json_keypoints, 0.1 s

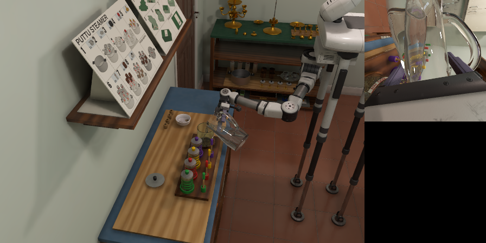R 712 456 981, -1 96 -27, -20 26 94, 104. Base. Camera 579 1915 2113, 18 -78 -60, -98 -21 -2
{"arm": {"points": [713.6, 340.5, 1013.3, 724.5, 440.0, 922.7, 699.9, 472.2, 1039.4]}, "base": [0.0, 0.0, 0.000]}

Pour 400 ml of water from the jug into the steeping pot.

{"arm": {"points": [715.4, 338.3, 1014.9, 721.1, 442.3, 932.5, 703.8, 467.8, 1041.9]}}
